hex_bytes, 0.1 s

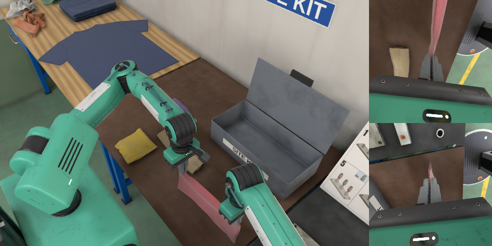R 135 850 430, 0 100 0, -79 0 -61, 2. L -22 851 616, 1 100 1, -79 1 -62, 3. Base. Camera 1012, -1 71 70, 100 2 0

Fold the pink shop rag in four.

8028A080A800800800FFF8018A2807800800800F38800800800
